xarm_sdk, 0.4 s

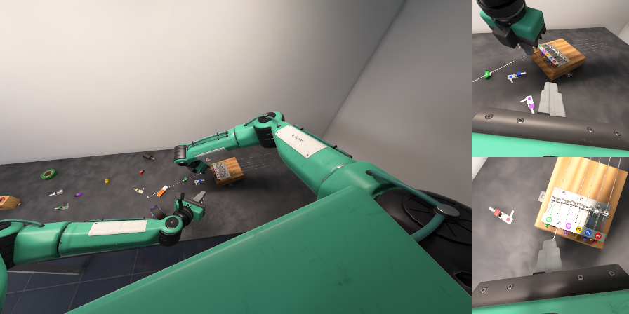R 620 -63 63, 14 -40 -91, -89 -46 7, 0. L 460 -6 114, 65 -60 -47, -68 -73 0, 0. Base. Head -22 51. Camera 126 -27 761, 57 -24 -78, -38 -93 0
right.set_servo_cartesian([619.8, -63.0, 63.3, 175.7, -24.8, -60.9])
right.set_gripper_position(0)
left.set_servo_cartesian([459.6, -6.1, 114.1, 179.8, -62.1, -42.8])
left.set_gripper_position(0)
base.move(0.0, 0.0, 0.0)
head.move(-22.1, 51.4)

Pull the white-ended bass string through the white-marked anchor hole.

right.set_servo_cartesian([620.2, -73.7, 64.1, 176.3, -24.1, -61.8])
base.move(0.0, 0.1, 0.0)
